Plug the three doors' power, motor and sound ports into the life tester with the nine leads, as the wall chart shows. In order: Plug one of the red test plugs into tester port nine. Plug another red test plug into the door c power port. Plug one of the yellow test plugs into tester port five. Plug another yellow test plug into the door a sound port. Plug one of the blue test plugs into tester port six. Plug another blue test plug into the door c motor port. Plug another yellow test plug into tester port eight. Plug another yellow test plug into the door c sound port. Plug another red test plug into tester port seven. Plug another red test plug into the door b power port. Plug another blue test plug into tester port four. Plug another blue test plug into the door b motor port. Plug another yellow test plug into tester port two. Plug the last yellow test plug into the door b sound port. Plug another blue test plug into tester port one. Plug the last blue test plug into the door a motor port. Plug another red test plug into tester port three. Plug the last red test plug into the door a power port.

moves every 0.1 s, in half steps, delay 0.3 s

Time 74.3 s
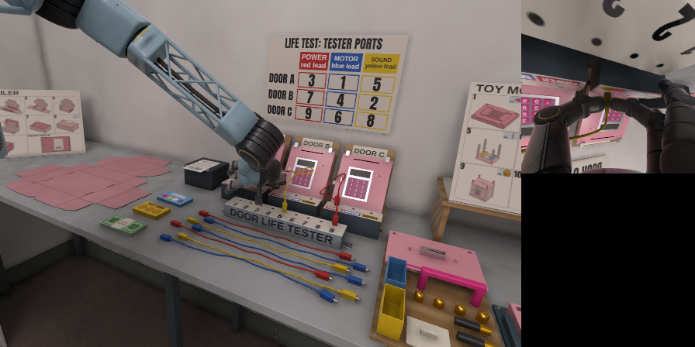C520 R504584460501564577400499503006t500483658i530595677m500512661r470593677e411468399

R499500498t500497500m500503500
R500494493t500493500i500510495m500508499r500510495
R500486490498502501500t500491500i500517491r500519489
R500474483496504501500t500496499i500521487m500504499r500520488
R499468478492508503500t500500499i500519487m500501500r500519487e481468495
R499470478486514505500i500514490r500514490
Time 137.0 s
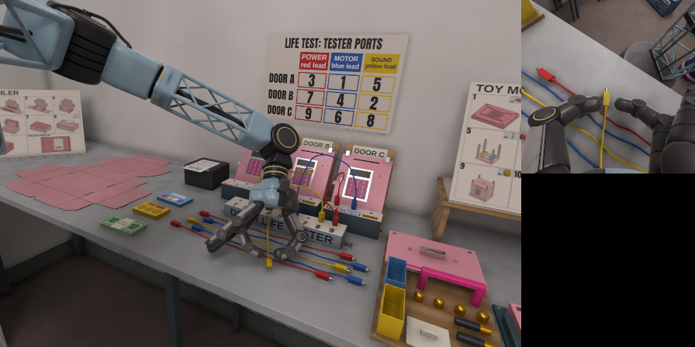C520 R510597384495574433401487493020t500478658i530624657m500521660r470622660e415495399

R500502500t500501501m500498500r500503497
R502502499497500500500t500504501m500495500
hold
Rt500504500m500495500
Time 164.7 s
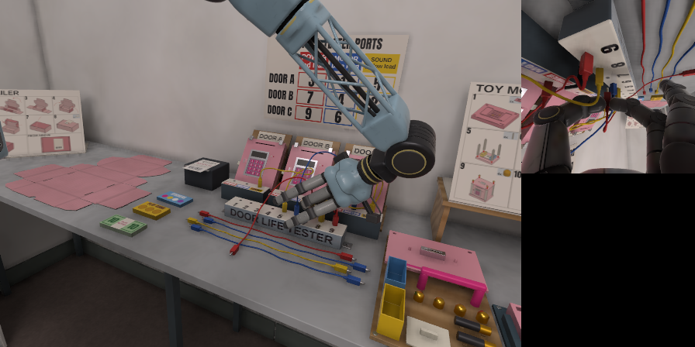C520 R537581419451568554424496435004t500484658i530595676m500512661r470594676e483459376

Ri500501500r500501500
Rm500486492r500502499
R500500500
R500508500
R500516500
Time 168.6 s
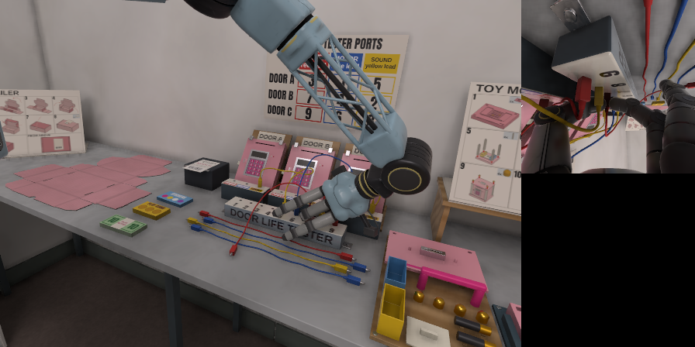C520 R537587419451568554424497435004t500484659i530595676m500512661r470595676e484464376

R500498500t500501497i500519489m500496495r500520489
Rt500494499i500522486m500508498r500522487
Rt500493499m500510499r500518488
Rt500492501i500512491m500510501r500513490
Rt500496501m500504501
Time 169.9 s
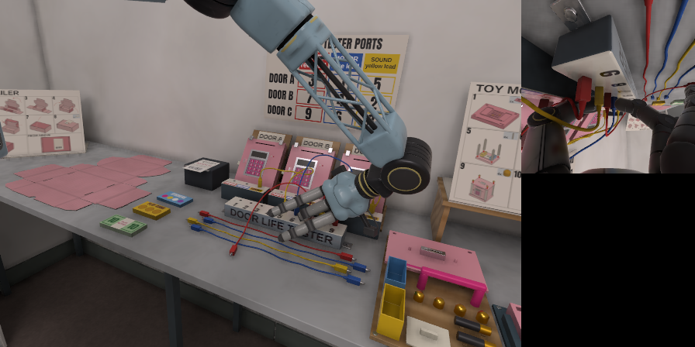C520 R537587419451568554424497435020t500477658i530624657m500521660r470624657e484464376

R507480492
R514464489
R520444490
R524430495
R525422503
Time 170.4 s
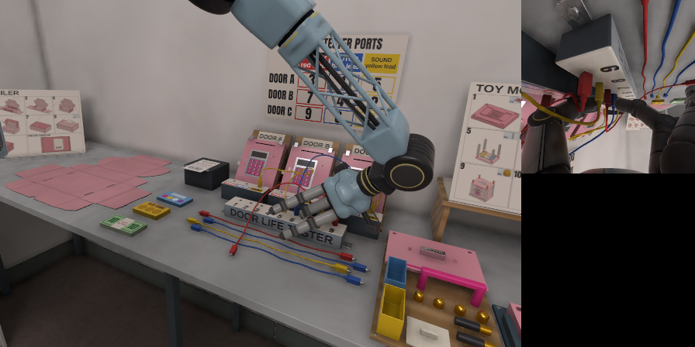C520 R539583418451568554424497436021t500477658i530624657m500521660r470624657e484461376

R524428505
R516444505
R508466504e498486497
R504484502e498498501
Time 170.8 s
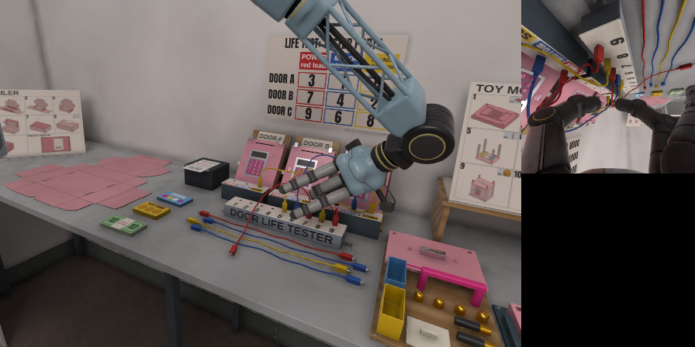C520 R544568418451568554424497436020t500477658i530624657m500521660r470624657e484452373

R501494502
hold
hold
hold
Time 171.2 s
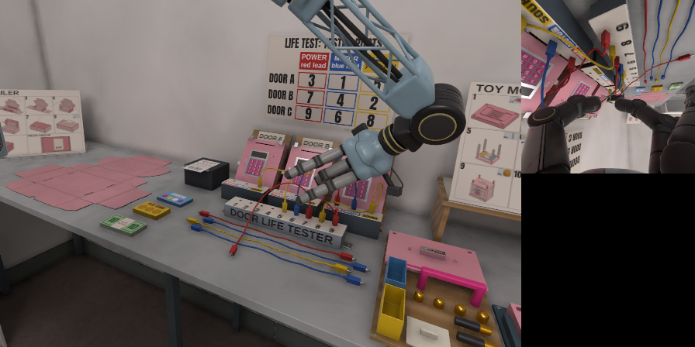C520 R545563419451568554424496436020t500477658i530624657m500521660r470624657e484450373

R495502496496502498500
R488504494492506496500
R474506492486510491500
R464510489479512486500
R460510487474514482500
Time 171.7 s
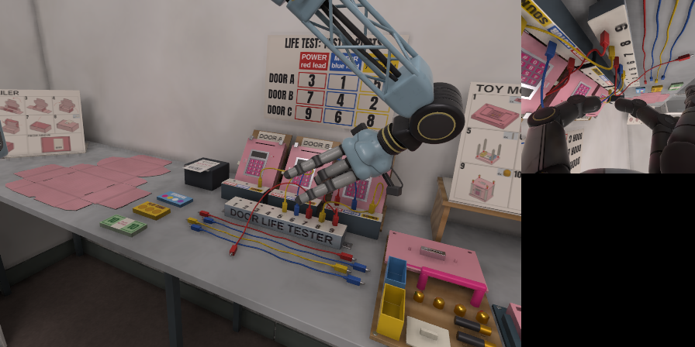C520 R544564418453570553422496437020t500477658i530624657m500521660r470624657e482449374

R456514485471516482500
R456516485470518483500
R456518485468518484500
R458520487466516485500e399506536
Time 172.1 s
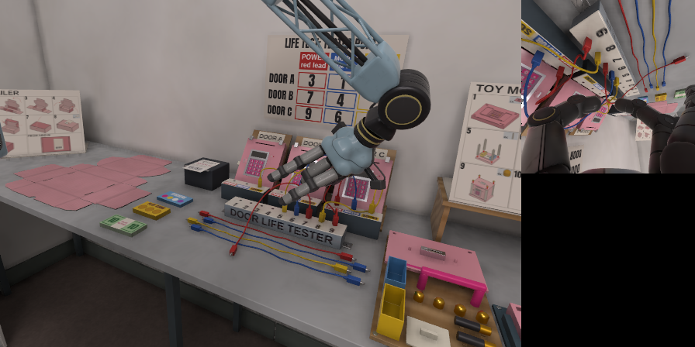C520 R537566415467583545416495446020t500477658i530624657m500521660r470625657e465442381

R458520487468516487500e401516535
R458520487466516488500
R459520486466516488500
R458522487464516489500
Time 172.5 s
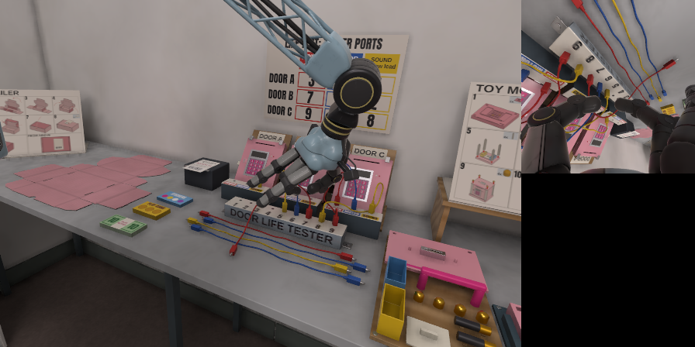C520 R528571412481594528409493459020t500477658i530624657m500521660r470625657e445442389

R458524487466516491500
R460524487466516491500
R460524487465516494500
R459524489465514497500
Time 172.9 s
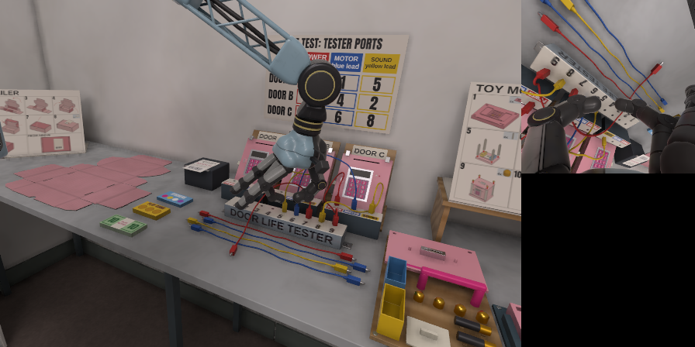C520 R519575409490599506404492472020t500477658i530624657m500521660r470625657e427448394

R459526489465514497500
R460526487465516497500
R459526486466516498500
R462524486464514499500e473572508
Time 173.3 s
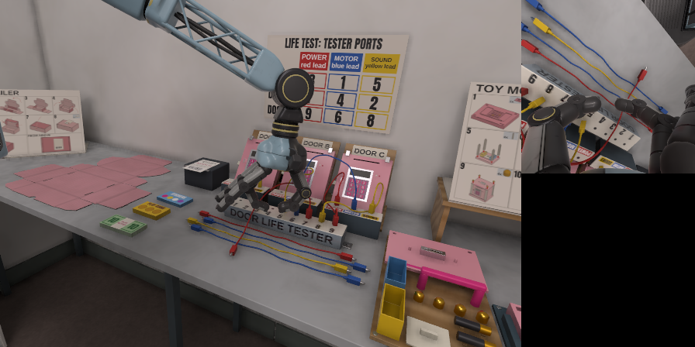C520 R511580406493598482402490486020t500477658i530624657m500521660r470625657e414460397

R462524486464514502500
R460526487465514504500
R462526486465514504500
R465524487468514504500
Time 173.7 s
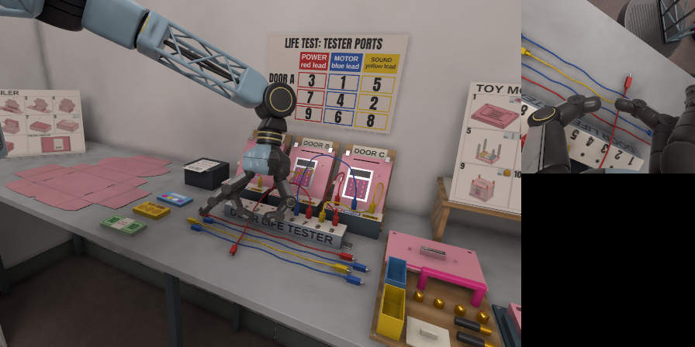C520 R502585402491591459401489500020t500477658i530624657m500521660r470625657e409474399

R466522488472514506500
R476518491479510506500
R485512494485506504500
R492504496492504503500
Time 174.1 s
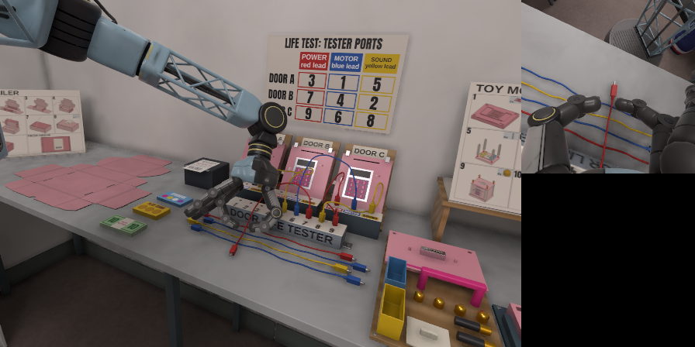C520 R494590399483578440401488513020t500477658i530624657m500521660r470625657e410486400

hold
hold
hold
R497512492500502500500
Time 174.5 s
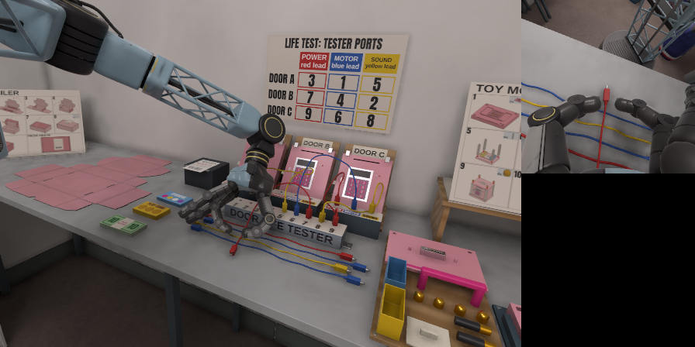C520 R492592398480574436402487517020t500477658i530624657m500521660r470625657e411489399

R495522484500504500500
R493530480502504499500
R492530483502504499500
R494524489
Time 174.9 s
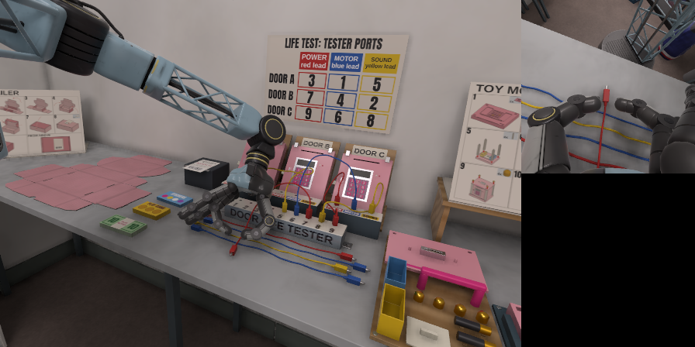C520 R491594397479574436402487518020t500477658i530624657m500521660r470625657e412490399

R499516496
hold
R498506501
Rt500499502
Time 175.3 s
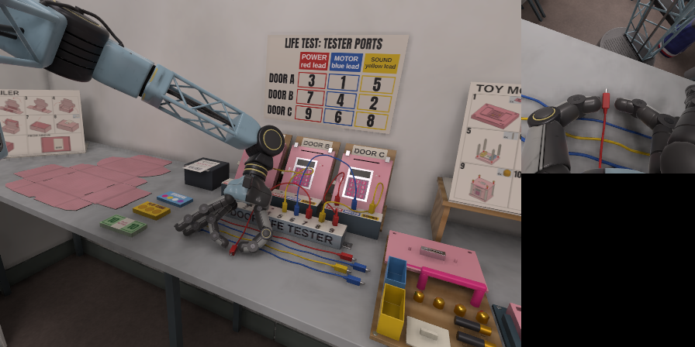C520 R490599394478574437403488520020t500478657i530624657m500521660r470625657e411493399

hold
Rt500500502m500498500
R500504503500500503500t500503501m500495500
R502504503497500502500
Rt500503501m500495500
Rt500503501m500495500
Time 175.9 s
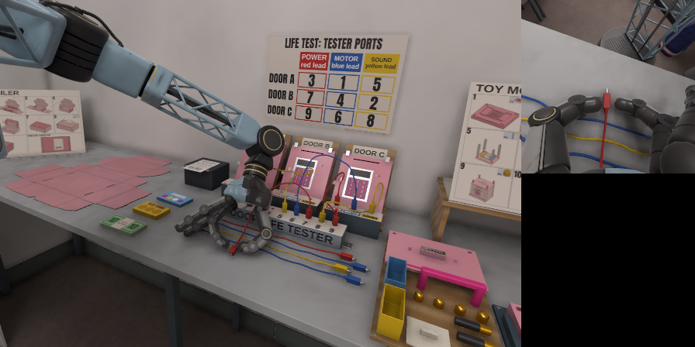C520 R490599395478574437403488520017t500479657i530624657m500519660r470625657e411493399

Rm500495500
Rt500498501m500499500
Rt500503498i500499502m500491495r500498501
R498502501t500509495i500496503m500483489r500495504
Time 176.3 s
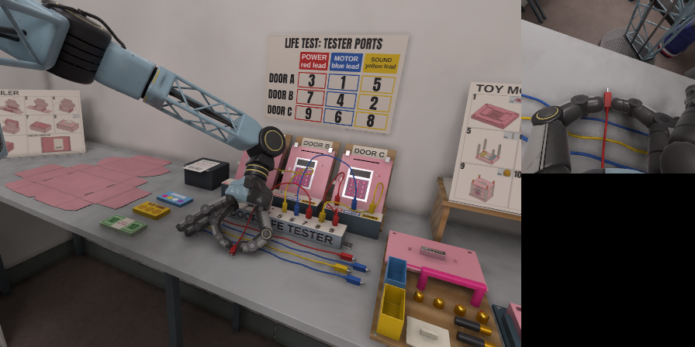C520 R491599395478573436403488520008t500482657i530624657m500514661r470625657e412493399

R500490500t500514492i500493506m500477484r500492507
R503476498i500490508m500479486r500491507
R504466499t500515492i500492506m500478486r500492506
R504466499t500512494i500495504m500482490r500493505
R502478499t500508496i500496503m500487493r500492505
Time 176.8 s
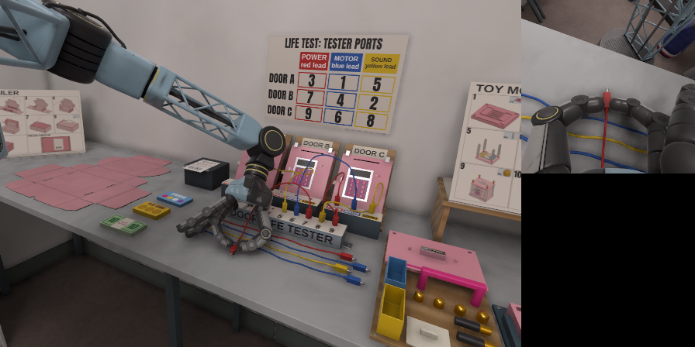C520 R491598395477573436403488520005t500483657i530616664m500511659r470617664e412492399

Rt500506497m500490495
Ri500499500r500495503
Rr500495502
R500498500
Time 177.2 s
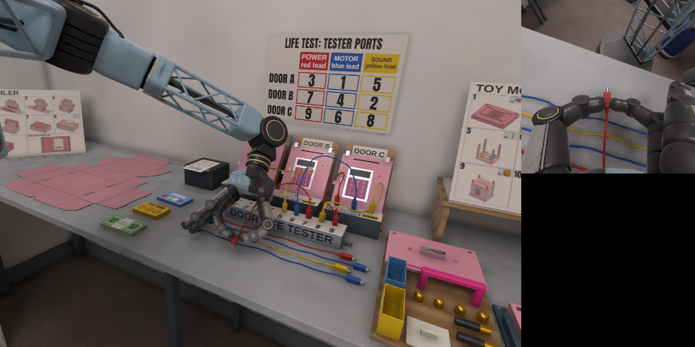C520 R491592395478573436403488520005t500483657i530608671m500512660r470607671e411489400

R494486502506500498500i500504497r500496502
R488468507513500498500r500495502
R478442514522502496500t500507496m500488493r500495502e449432496
R474422522530502493500t500506497m500489495r500496502
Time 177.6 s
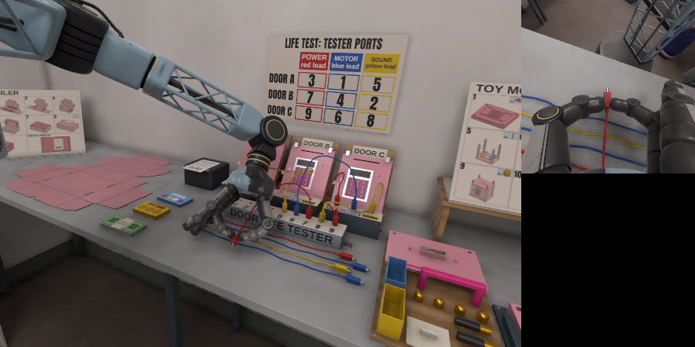C520 R491592395478574436403488520006t500483657i530601674m500512660r470601674e410487400

R475408529536502491500t500507496m500488494r500498501
R480402533537502489500
R491402537538502491500m500489494
R500404543537500492500e467402473
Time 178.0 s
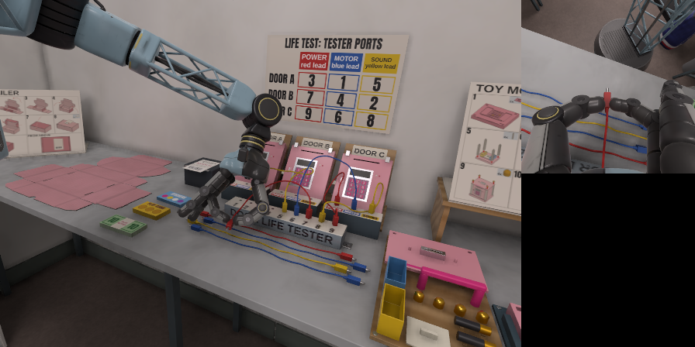C520 R487579399481585451402489519006t500483657i530601674m500512660r470596676e399469398

R511408547537500492500e479412473
R519412548538502491500e488416471
R529416551538502491500e499422473
R535420553538502491500m500488493e509430476
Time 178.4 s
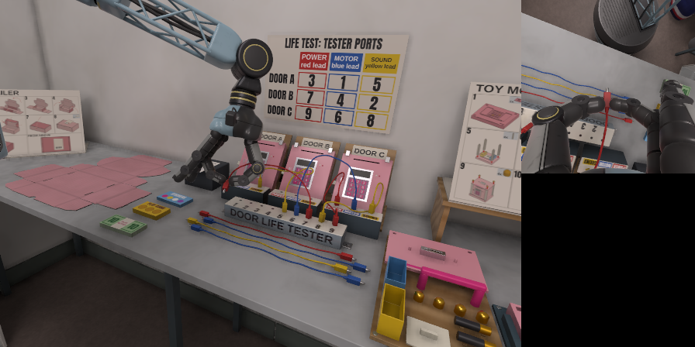C520 R486558409487596477402490517005t500483657i530601674m500512660r470595676e391447392

R545428556540500493500e520436477
R552434556540500493500t500509495m500486492
R562442556540500493500t500510494m500484490
R566450558540500493500t500512493m500481489
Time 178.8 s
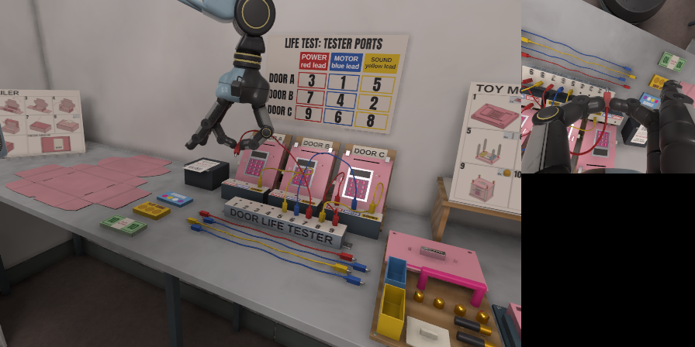C520 R492541421493600505402492515005t500483657i530601674m500512660r470595676e393432387

R572466558541500491500t500513492m500479487e554476495
R573484560541500491500t500515491m500477485e557492502
R565514559541500491500e559508508
R554542555541500491500t500516491m500476485e558522514
